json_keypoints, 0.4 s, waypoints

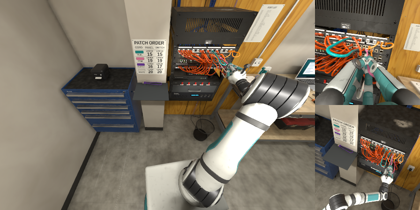R 647 -436 1270, 98 -4 20, 12 -70 -71, 2, tips 0 -9 149, 9 -5 152, 8 5 151, -1 8 150, -7 -1 150. Base. Camera 21 172 1622, 68 -10 -73, -15 -99 0
{"arm": {"points": [529.4, -431.6, 1245.5, 645.5, -428.8, 1277.6, 648.1, -444.0, 1262.2], "thumb": [0.0, -8.8, 149.2], "index": [8.9, -4.9, 151.7], "middle": [8.5, 5.2, 151.3], "ring": [-1.4, 7.7, 150.5], "little": [-6.7, -0.9, 150.4]}, "base": [0.0, 0.0, 0.000]}

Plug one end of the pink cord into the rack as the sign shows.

{"arm": {"points": [531.0, -421.0, 1246.7, 646.1, -414.7, 1287.0, 650.1, -446.8, 1254.6], "thumb": [0.0, 13.4, 135.2], "index": [-23.6, 7.3, 130.4], "middle": [-14.8, -20.0, 130.2], "ring": [13.8, -19.6, 131.3], "little": [23.5, 7.2, 130.3]}}
